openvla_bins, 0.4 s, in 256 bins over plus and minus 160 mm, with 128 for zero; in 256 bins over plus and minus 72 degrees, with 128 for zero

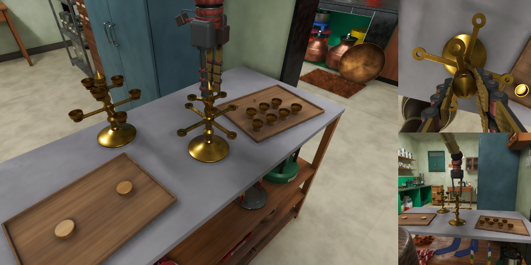R 27 -125 660, 2 77 63, 53 -55 65, 30. Camera 1348, -2 -78 -63

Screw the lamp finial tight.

128 128 128 128 128 128 93
